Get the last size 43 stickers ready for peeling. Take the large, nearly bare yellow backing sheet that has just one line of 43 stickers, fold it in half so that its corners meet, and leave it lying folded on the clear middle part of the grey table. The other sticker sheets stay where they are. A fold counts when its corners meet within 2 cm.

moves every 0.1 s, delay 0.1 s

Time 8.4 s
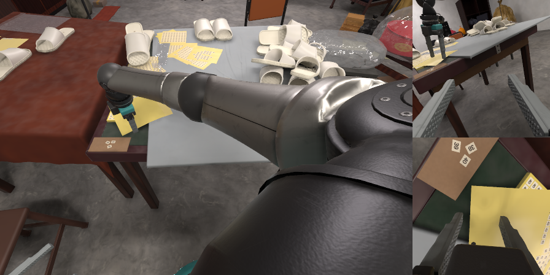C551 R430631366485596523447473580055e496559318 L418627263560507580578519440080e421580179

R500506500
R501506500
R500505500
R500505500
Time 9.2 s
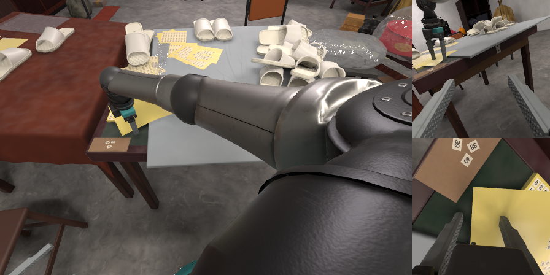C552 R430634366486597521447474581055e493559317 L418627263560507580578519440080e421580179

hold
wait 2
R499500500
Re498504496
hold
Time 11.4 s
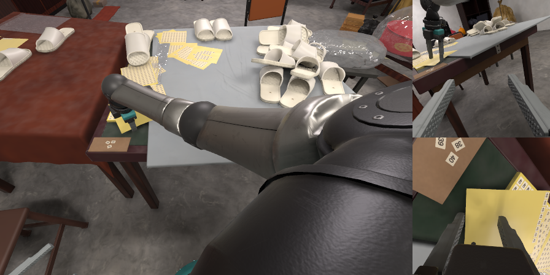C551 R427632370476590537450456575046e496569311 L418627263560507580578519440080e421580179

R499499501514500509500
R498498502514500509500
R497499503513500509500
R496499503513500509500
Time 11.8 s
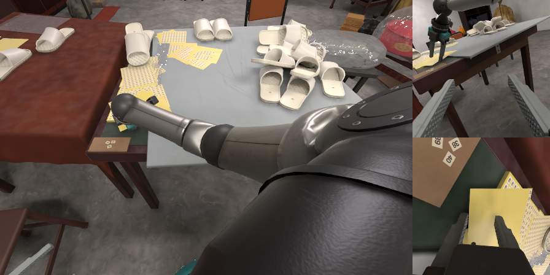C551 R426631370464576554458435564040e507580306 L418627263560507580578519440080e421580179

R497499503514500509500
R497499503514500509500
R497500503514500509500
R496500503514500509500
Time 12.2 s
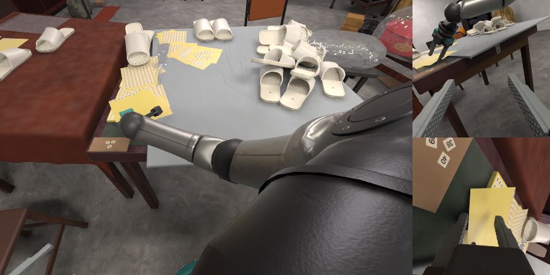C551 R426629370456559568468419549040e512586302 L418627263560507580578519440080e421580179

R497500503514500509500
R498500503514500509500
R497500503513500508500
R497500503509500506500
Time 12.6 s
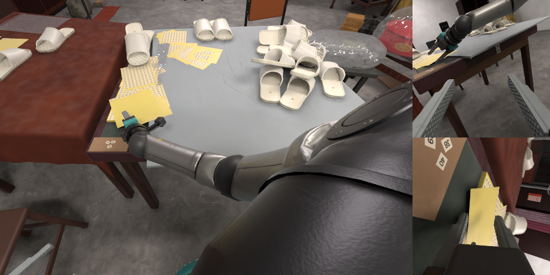C551 R424628371449537577479407531040e513590295 L418627263560507580578519440080e421580179

R496500502505500504500
hold
hold
hold
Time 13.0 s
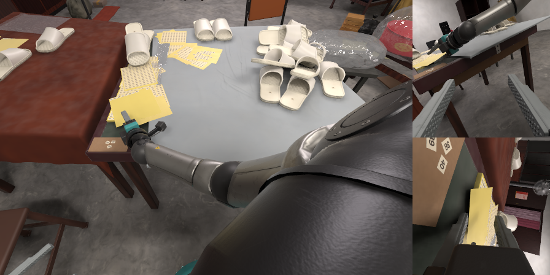C551 R423628371447530580484404525040e511591291 L418627263560507580578519440080e421580179

R492502505501500501493
R487504507502500502486
R490503505
R498503500
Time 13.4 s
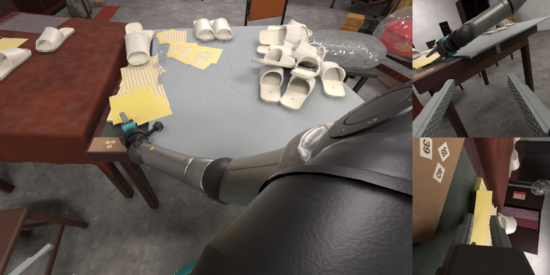C552 R420630373447527580485404523026e507589292 L418627263560507580578519440080e421580179

hold
hold
R501503499500500499489
R501506498500500499481
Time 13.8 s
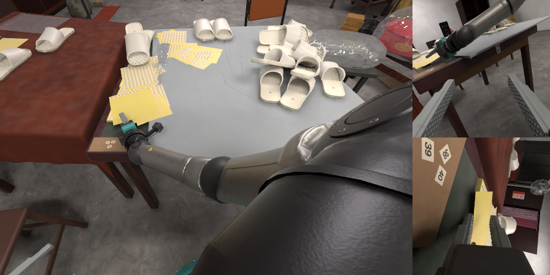C551 R420630372447527580485404523021e506588293 L418627263560507580578519440080e421580179

R501505498
R501504499
R501503499
hold
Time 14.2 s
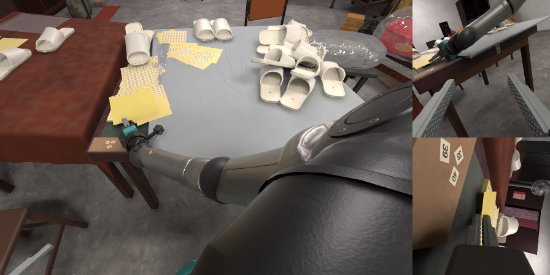C551 R421633372447528580484404523003e506588292 L418627263560507580578519440080e421580179

hold
R500500500500500500495
hold
hold
hold
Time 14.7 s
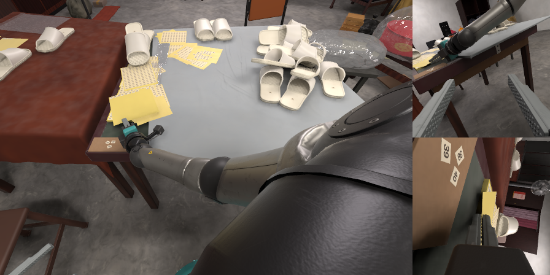C551 R421632372447528580484404523002e506588292 L418627263560507580578519440080e421580179

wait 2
R500498500499500500500
R500491500498500499500
R500483502498500498500
R499476503497500498500
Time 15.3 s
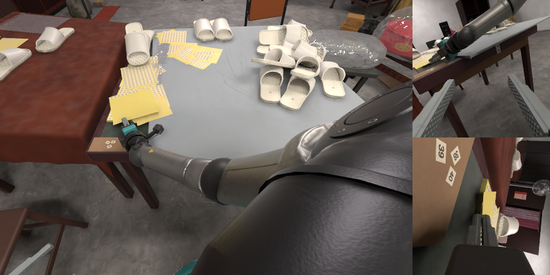C552 R421631372447529580484404524002e507589292 L418627263560507580578519440080e421580179

R498471503495500497500
R497468504493500496500
R496467504492500495500
R496468504490500493500
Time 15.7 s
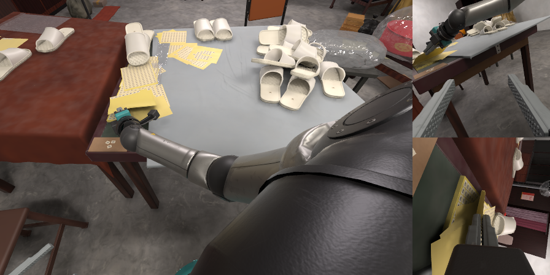C551 R420618373449537578480407531002e510589295 L418627263560507580578519440080e421580179

R496468504489500493500 L500499501
R495467505489500493500 L503493508
R496467505488500493500 L506486516501501500500
R497466504487500492500 L508481524502501501500
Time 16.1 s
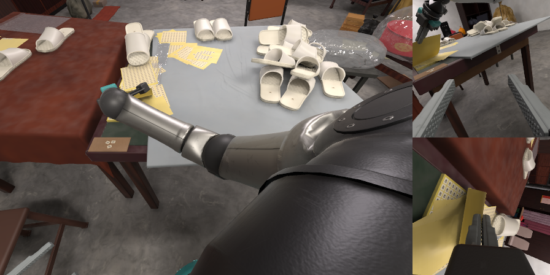C551 R418604375454553571471415544002e507582304 L419626264560507580578519440080e421580179

R498466501486499491500 L509477529502501501497
R501466496486499491500 L510475530502501500500
R506467490486498491500 L511474530502501500497
R513470480488496492500 L511474530502501501500
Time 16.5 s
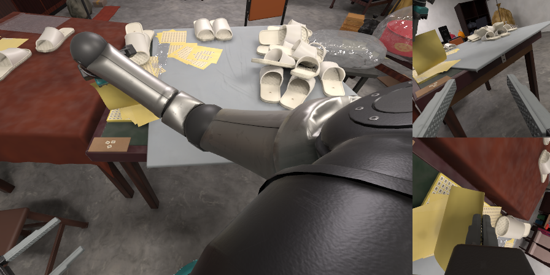C552 R418589376461571558460430559002e498570312 L423616276561505579576522439077e420580180

R519473473490494493500 L511474530502501501500
R524479468490493493500e502498503 L511475531502501500500
R527484465491493493500 L510475531502501500497
R529489464493494494500 L510475530502501501500
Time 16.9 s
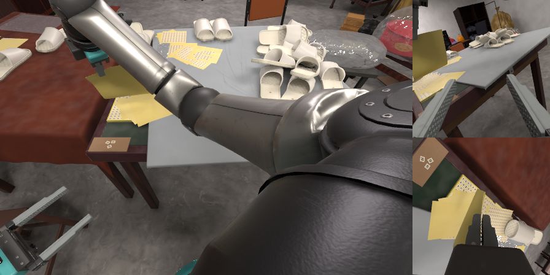C551 R426577365466584543447445565002e497565315 L428605290563503578575524439076e418580185

R532490465496495496500e520507506 L511474530502501501500
R533492466497495497500e540496522 L511475530502501500500
R533496466497495497500e550485530 L510476529502501500500
R534500467497495497500e547482525 L510477528502501501500
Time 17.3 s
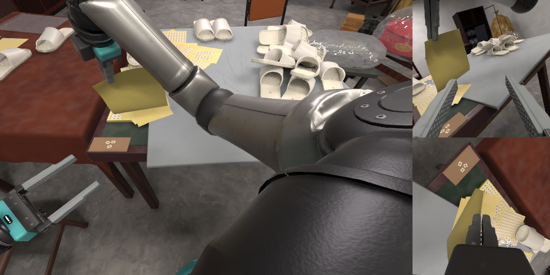C551 R439572349468588534438453563002e506566319 L432594303564502577574527438073e416581194

R532502468496495497500e540486517 L509477527502501501497
R526502475496496498500e529490510 L508481522
R519502482497497498500e520493506 L506486517
R510502489 L503493509501500500500
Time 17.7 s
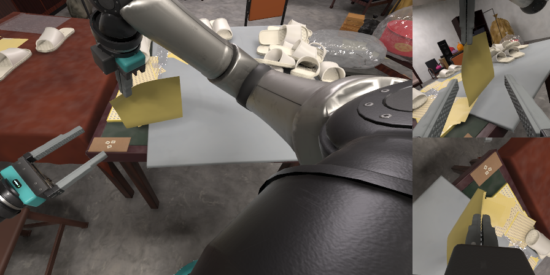C552 R453572336469591529432458560002e523560327 L436584315565500576573529438070e413580203

hold
L499500500
R500500500
hold
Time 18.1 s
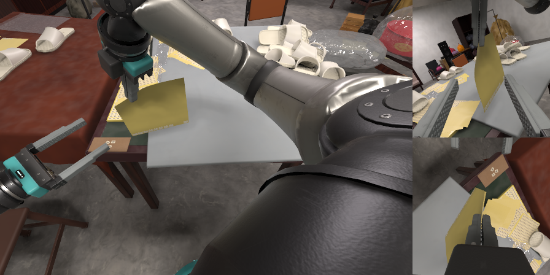C551 R455572333470591527431459560002e526559328 L437582317565500576572529438070e413580206

hold
hold
hold
hold
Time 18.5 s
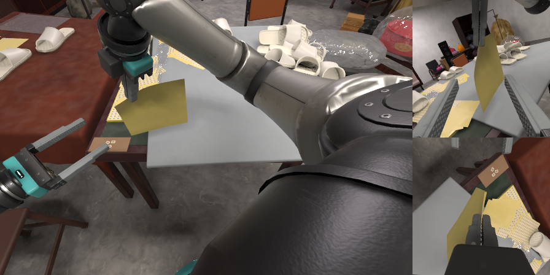C551 R455572333470591527431459560002e526559328 L437582317565500576573530438070e413579206

hold
hold
hold
hold
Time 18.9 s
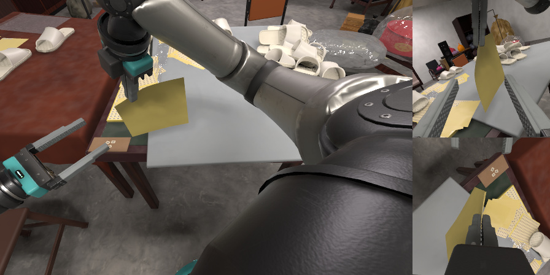C551 R455572333470591527431459560002e526559328 L437582317565500576573530438070e413579206

hold
hold
hold
hold
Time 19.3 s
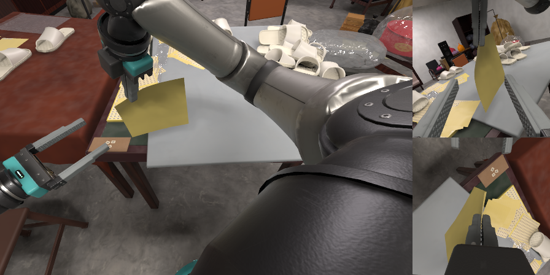C551 R455572333470591527431459560002e526559328 L437582317565500576573529438070e413579206

hold
L510500511
L519500521500500500490
L523500525
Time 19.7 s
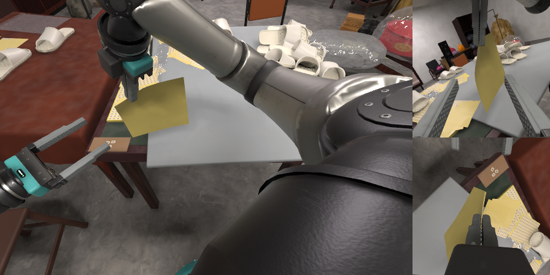C551 R455572333470591527431459560002e526559328 L439582319565500576573529438070e414580207

L521500525499500500484
L521500525
L522500525500500500484
L522500524
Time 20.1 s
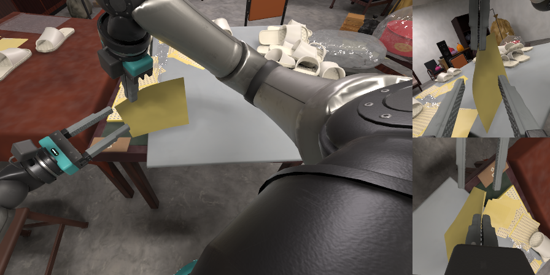C551 R455572333470591527431459560002e526559328 L448582330565500576572529437050e417581217

L520501522
L512500514
hold
hold
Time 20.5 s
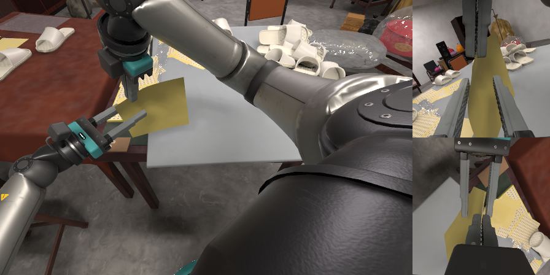C552 R455572333470591527431459560002e526559328 L456582339565500576572529437035e421581226

L499500500500500500480
L500500500
hold
hold
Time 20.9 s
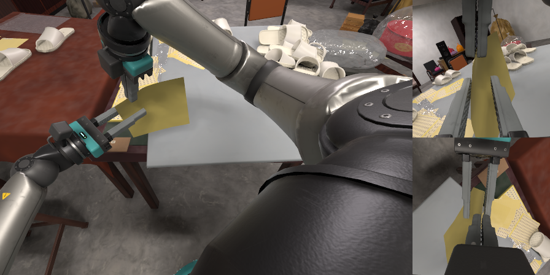C552 R455572333470591527431459560002e526559328 L456582339565500576572529437024e421581226

L500500500500500500485
hold
hold
hold
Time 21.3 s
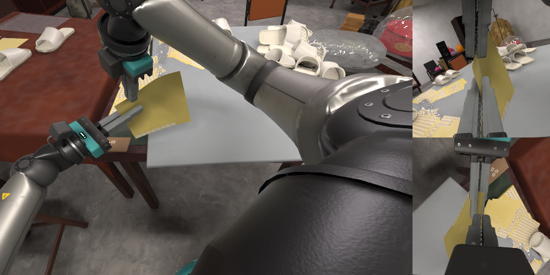C551 R455572333470591527431459560002e526559328 L456582339565500576572529437002e421581226

hold
hold
hold
hold
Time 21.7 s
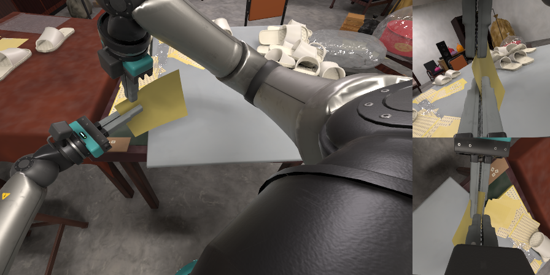C551 R455572333470591527431459560002e526559328 L456582339565500576572529437002e421581226

hold
hold
hold
hold
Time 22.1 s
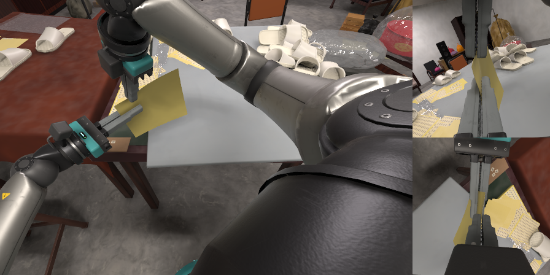C551 R455572333470591527431459560002e526559328 L456582339565500576572529437002e421581226

hold
hold
hold
hold
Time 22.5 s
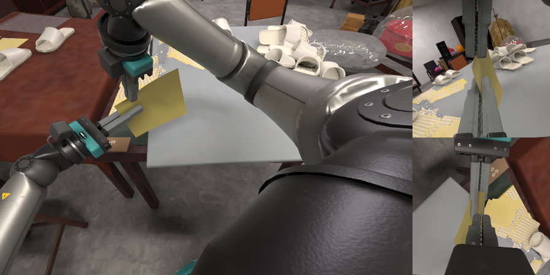C551 R455572333470591527431459560002e526559328 L456582339565500576572529437002e421581226

hold
hold
R500500500500500500521
Re503496502
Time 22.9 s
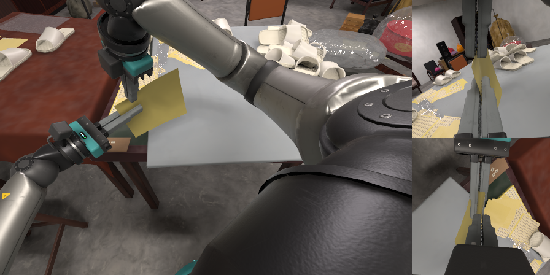C551 R455572333470591527431459560002e526559328 L456582339565500576572529437002e421581226

R500499500
hold
hold
hold
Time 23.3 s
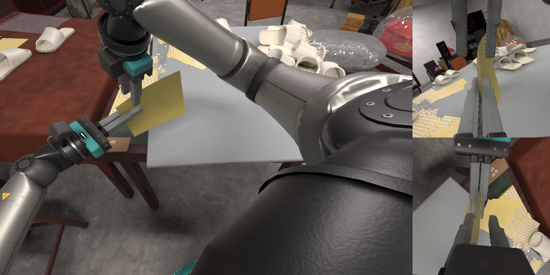C551 R455572333470591527431459560023e527558329 L456582339565500576572529437002e421581226

R501501502500500499514
R504503506501501496500e501494503
R507503510501502493517e501490505
R512502515501502492500e505486506
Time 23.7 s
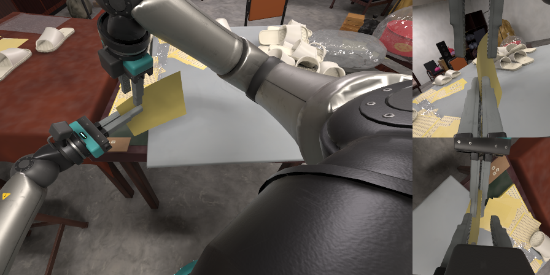C551 R456573335472592527430461560032e527557329 L456582339565500576572529437002e421581226

R515502518502502492496e510484507
R513507518502502492500e508486506
R509513514501502492487e505489504
R503517510e505493502
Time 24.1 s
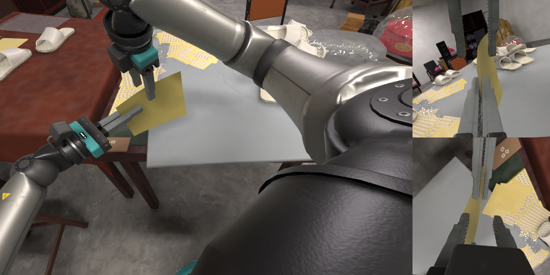C551 R461574342485594531428468561036e529551332 L456582339565500576572529437002e421581226

R500517507501501499485e507496501
R500514504e507496501
R499508502e505496501
hold
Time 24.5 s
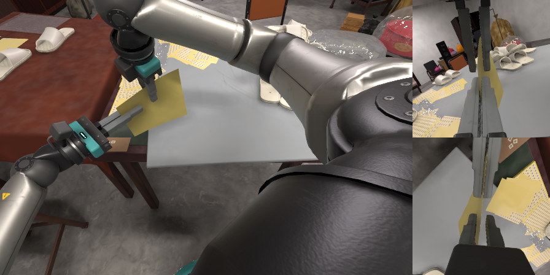C552 R462582345489594532427471562012e532548333 L456582339565500576572529437002e421581226

hold
R500500500500500500488
hold
R500500500
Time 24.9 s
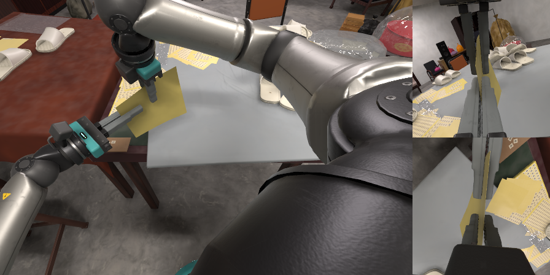C551 R462583345489594532427471562004e533548333 L456583339565500576572529437002e421581226

hold
hold
hold
hold
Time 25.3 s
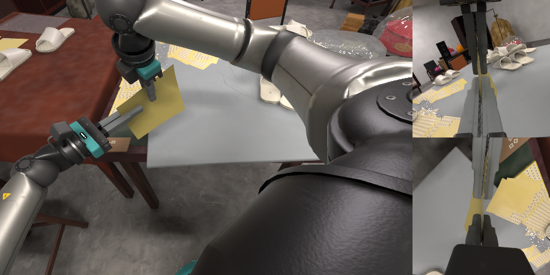C551 R462583345489594532427471562002e533548333 L456583339565500576572529437002e421581226

hold
hold
hold
hold
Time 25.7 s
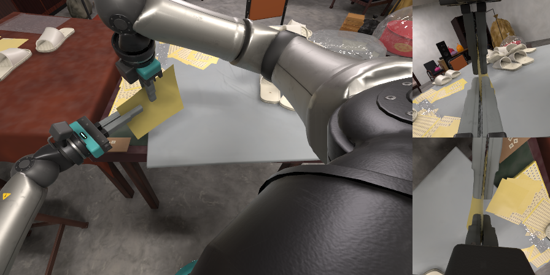C551 R462583345489594532427471562002e532548333 L456582339565500576572529437002e421581226

hold
hold
hold
hold
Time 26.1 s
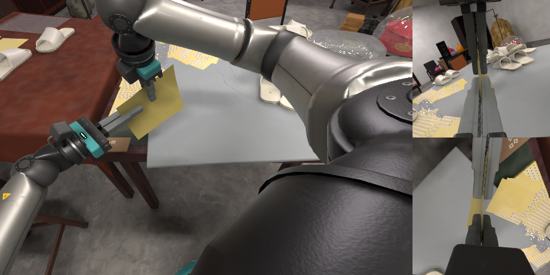C551 R462583345489594532427471562002e532548333 L456582339565500576572529437002e421581226

hold
L500500500500500500516
L499500499500499500538
L496500496
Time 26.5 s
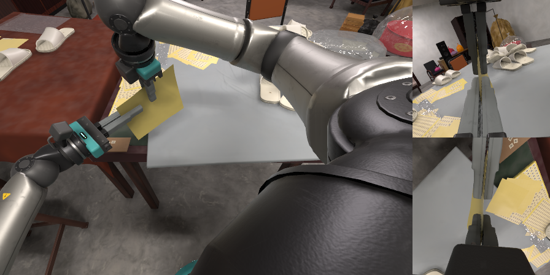C551 R462583345489594532427471562002e532548333 L456583339565500576572529437002e421581226

R502500501500499500500 L492500492500500500540
R510503508499494498500e514492502 L485500484500500500540
R520506516498490495500e524488502 L476500475500500500540
R522507515497486495500e525489500 L473500467500501500540
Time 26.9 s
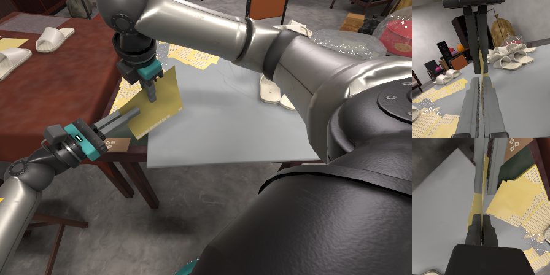C551 R463583346489595530425472559002e535546333 L453582336565500576573529438009e419581222

R522508515497485495500 L469499464500501500540
R523509516497484495500 L467500462500500500540
R523508516497484495500 L466500461500500500540
R523508516497485495500 L468500462500500499535
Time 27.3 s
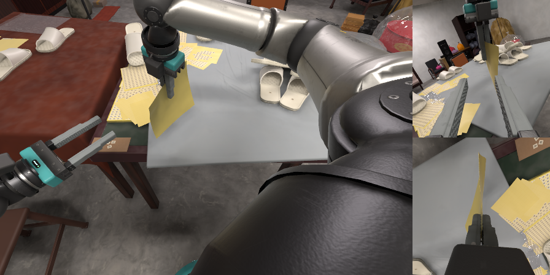C551 R473587353490597523411481542002e545543333 L440582320565501576573529438045e414580208

R523509516497485495500 L470500466e491491473
R523509516497484494500 L476500472501501500500
R523508516497484494500 L480500478
R523508515497484495500 L486500485
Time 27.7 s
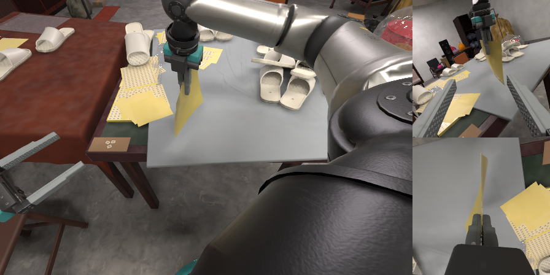C551 R483590360494598517403490521002e552541331 L427582305565500576573529438080e411576196

R524508516497484495500 L491500490
R523508516497485495500 L496500495
R523508516497485495500
R524508516497484494500
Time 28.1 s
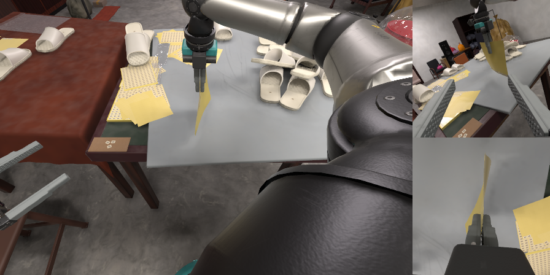C551 R493594368498599511400498498002e555540330 L422582300565500576573529438080e410575192

R524508516497484494500
R523508516497484495500
R522508516497485495500
R520507514497486495500
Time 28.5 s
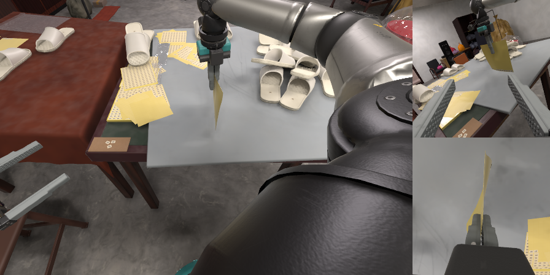C551 R504598375504600506404506474002e556540330 L423582300565500576573529438080e410575192

R517505511498488496500
R510503507499493498500
hold
R500500500
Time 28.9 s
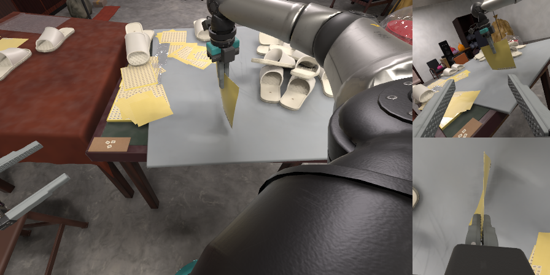C551 R511600380509600504410509458002e555540331 L423582300565500576572529438080e410575193

hold
hold
hold
hold
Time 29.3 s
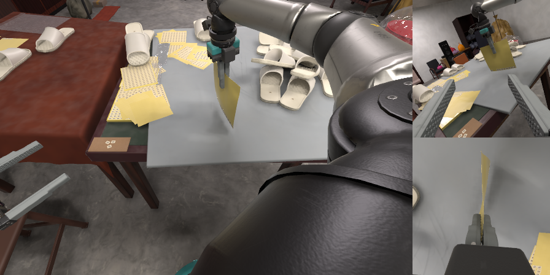C551 R511600380509600504410510458002e555540331 L423582300565500576572529438080e410575193

hold
hold
hold
hold
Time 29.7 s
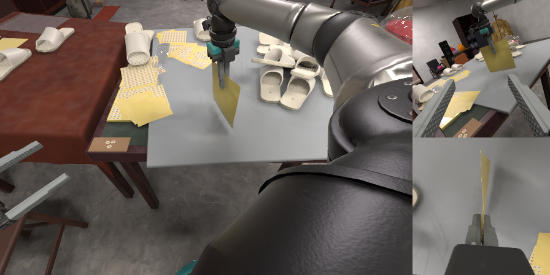C551 R511600380509600504410510458002e555540331 L423582300565500576572529438080e410575193

hold
hold
hold
hold
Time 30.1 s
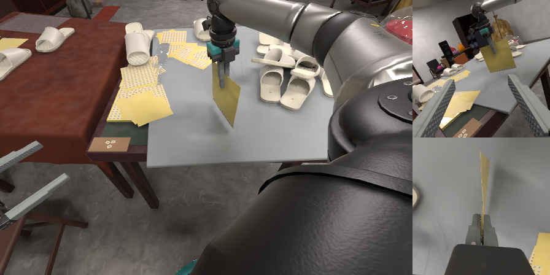C551 R511600380509600504410510458002e555540331 L423582300565500576572529438080e410575193

hold
hold
hold
hold
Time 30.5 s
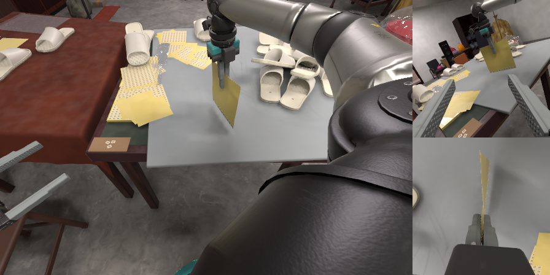C551 R511600380509600504410510458002e555540331 L423582300565500576572529438080e410575193

hold
R502505501501500499500
R504510502
R507511503501500499500
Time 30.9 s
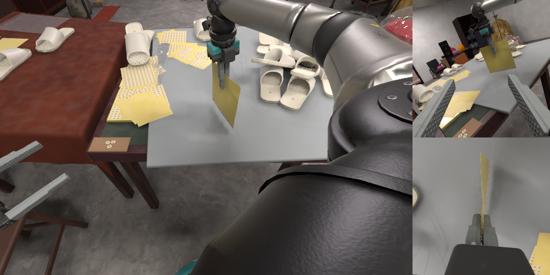C551 R511601380509599504410510458002e555540330 L423582300565500576572529438080e410575193

R510510504501500497500
R513509505503500493500
R514508506505500490500
R514508506506500487500
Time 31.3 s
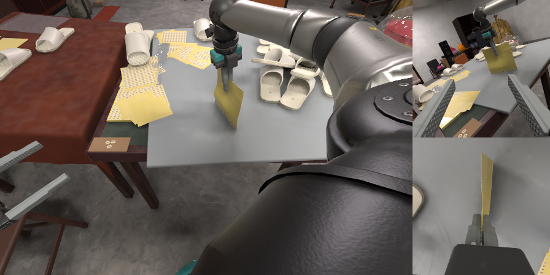C551 R516605382515599507410516458002e555541330 L423582300565500576572529438080e410575193

R512508506507500485500
R510507505507500485500
R509508504507500485500
R509510504507500484500
